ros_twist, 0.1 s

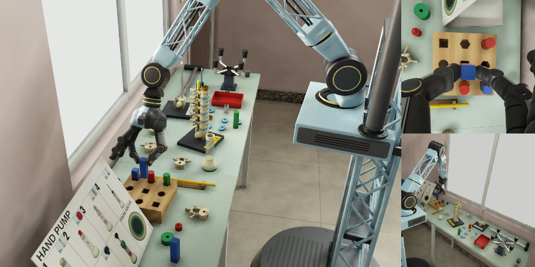R 631 407 986, 1 40 -91, 100 7 4, 15, tips 0 -21 175, 30 95 176, 0 18 177, -30 95 176. Camera 52 1510 1815, 28 -81 -51, -94 -33 2

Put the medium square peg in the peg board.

twist: {linear: {x: -0.003, y: 0.001, z: -0.009}, angular: {x: 0.02, y: -0.03, z: 0.01}}
gripper: {position: 0.001}
thumb: {thumb_x: 0.000, thumb_y: 0.000, thumb_z: 0.000}
index: {index_x: 0.000, index_y: 0.000, index_z: 0.000}
middle: {middle_x: 0.000, middle_y: 0.000, middle_z: 0.000}
ring: {ring_x: 0.000, ring_y: 0.000, ring_z: 0.000}
